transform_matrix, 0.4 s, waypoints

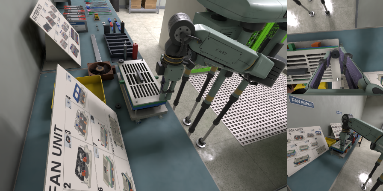R 523 255 115, 0 0 -100, 9 100 0, 23. Base. Camera 769 623 513, -29 -65 -70, -94 31 9
matrix: -0.996 0.085 0.001 0.523 0.085 0.996 0.003 0.255 -0.001 0.003 -1.000 0.115; gripper: 0.023
base: 0.000 0.000 0.000

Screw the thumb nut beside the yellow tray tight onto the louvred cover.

matrix: -0.842 -0.539 -0.001 0.523 -0.539 0.842 0.003 0.256 -0.001 0.003 -1.000 0.115; gripper: 0.039
